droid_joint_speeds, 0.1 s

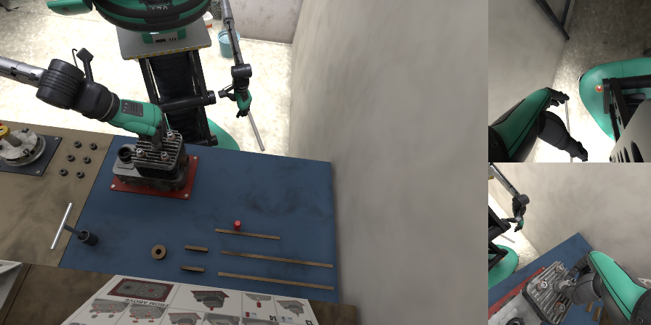R joints 107 58 -103 116 114 -53 -34, 412 -92 990, -1 -1 -100, 11 99 -1, 1, tips 14 34 124, 16 56 125, 7 44 68, -10 40 60, -21 40 55. L joints -49 4 0 124 0 -75 34, 73 212 636, -60 -27 -76, -63 -43 65, 96, tips 15 12 123, 21 -106 124, 4 -106 125, -13 -107 122, -28 -104 102. Torso joints 268. Base. Camera 811 -29 1522, -44 20 -87, 31 95 6

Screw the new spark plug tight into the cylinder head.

[0.35, 0.15, -0.32, 0.60, -1.56, 0.24, 2.72, 1.00, 0.000, 0.000, 0.000, 0.000, 0.000, 0.000, 0.000, 0.000, -0.009, 0.000, 0.000, 0.000, 0.000, 0.000, 0.000, 0.00, 0.00, 0.00, 0.00, 0.00, -0.01, 0.00, 0.00, 0.000, 0.000, 0.000, 0.000, 0.000, 0.000, 0.000, 0.000, 0.000, 0.000, 0.000, 0.000, 0.000, 0.000, 0.000, -0.001, 0.000, 0.000, 0.00]
